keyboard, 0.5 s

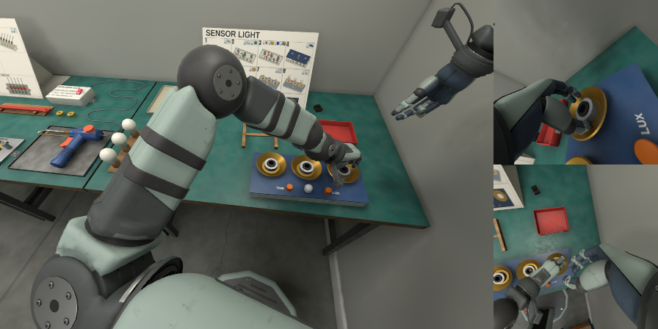R 344 286 352, -67 72 -18, 63 68 38, 15, tips 12 25 104, 20 53 105, 5 53 105, -8 34 56. L 299 490 341, 22 97 9, -89 24 -38, 45, tips 10 -11 104, 21 -68 105, 5 -68 105, -8 -36 47. Base. Head 22 54. Camera 548, 0 81 58, 100 0 0

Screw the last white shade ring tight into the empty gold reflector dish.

R> d1 L> d1 f7 k5 j11 thumb 2 1 0 index -1 1 0 ring 0 1 6
